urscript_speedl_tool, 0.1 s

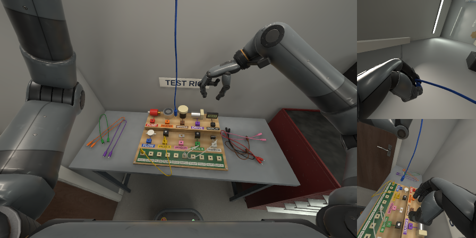R 132 292 384, -10 98 -17, -94 -4 32, 36, tips 16 21 123, 26 73 124, 6 73 124, -13 40 66. L 14 -129 397, 63 43 65, -62 78 8, 2, tips 17 -34 123, 24 -57 125, 6 -49 123, -14 -43 56. Base. Head 0 49. Camera 642, 0 75 66, 100 0 0

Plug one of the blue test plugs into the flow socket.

speedl(in_tool([-0.061, 0.035, 0.016, -0.12, 0.23, 0.66]), a=5) # right
rq_move(158) # right
set_thumb([0.000, 0.000, 0.000]) # right
set_index([0.000, 0.000, 0.000]) # right
set_middle([0.000, 0.000, 0.000]) # right
set_ring([0.000, 0.000, 0.000]) # right
speedl(in_tool([0.000, 0.000, 0.000, 0.00, 0.00, 0.00]), a=5) # left
rq_move(255) # left
set_thumb([0.000, 0.000, 0.000]) # left
set_index([0.000, 0.000, 0.000]) # left
set_middle([0.000, 0.000, 0.000]) # left
set_ring([0.000, 0.000, 0.000]) # left
set_base([0.000, 0.000, 0.00])
set_head([0.00, 0.00])
